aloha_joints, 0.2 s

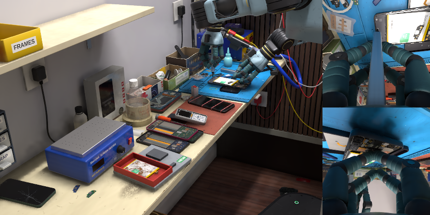R joints 18 44 -70 123 4 -49 -49, 378 -23 41, 54 47 -70, -66 75 0, 0, tips 17 -8 128, 19 1 126, -19 6 130, -19 -5 129. L joints 72 4 -89 65 -111 90 -112, 499 10 87, 1 17 -99, -99 -10 -3, 7, tips 19 13 131, 19 -10 131, -19 -2 129, -19 7 131. Torso joints 690. Base. Camera -528 1255 645, 66 -62 -42, -70 -71 -5
[1.256, 0.066, -1.556, 1.132, -1.942, 1.575, -1.953, 0.06, 0.019, 0.013, 0.131, 0.019, -0.010, 0.131, -0.019, -0.002, 0.129, -0.019, 0.007, 0.131, 0.319, 0.763, -1.215, 2.142, 0.064, -0.858, -0.860, 0.00, 0.017, -0.008, 0.128, 0.019, 0.001, 0.126, -0.019, 0.006, 0.130, -0.019, -0.005, 0.129, 0.690, 0.000, 0.000, 0.000]

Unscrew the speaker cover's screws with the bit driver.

[1.299, 0.103, -1.628, 1.204, -1.949, 1.464, -2.555, 0.00, 0.019, -0.002, 0.124, 0.018, 0.015, 0.117, -0.019, 0.015, 0.118, -0.019, -0.015, 0.118, 0.317, 0.757, -1.218, 2.112, 0.064, -0.836, -0.860, 0.00, 0.019, 0.002, 0.124, 0.019, -0.012, 0.119, -0.019, -0.014, 0.118, -0.019, 0.014, 0.118, 0.689, 0.000, 0.000, 0.000]
